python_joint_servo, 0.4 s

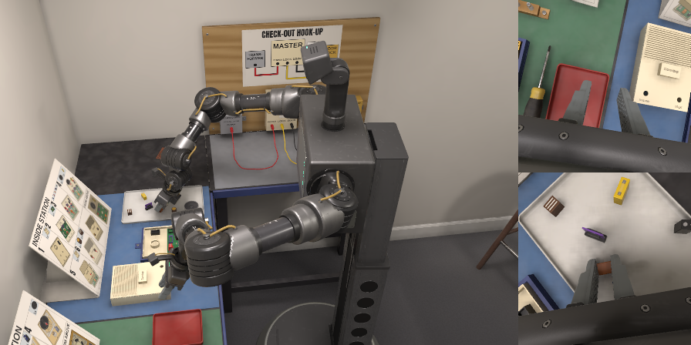R joints 82 19 -113 81 -60 -33 -6, 641 -212 26, 46 -18 -87, -37 -93 0, 18. L joints 103 39 -119 119 -64 -30 -6, 546 283 154, 47 6 -88, 13 -99 0, 36. Torso joints 830. Base. Camera 276 1252 1382, -1 -78 -63, -100 1 0
right.servo_j([1.428, 0.323, -1.977, 1.411, -1.052, -0.577, -0.109])
right.gripper.move(0.018)
left.servo_j([1.790, 0.683, -2.082, 2.085, -1.113, -0.516, -0.105])
left.gripper.move(0.036)
torso.move(0.830)
base.move(0.000, 0.000, 0.000)

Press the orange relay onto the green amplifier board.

right.servo_j([1.489, 0.344, -1.942, 1.491, -1.140, -0.561, -0.057])
right.gripper.move(0.000)
left.servo_j([1.791, 0.684, -2.082, 2.088, -1.114, -0.517, -0.103])
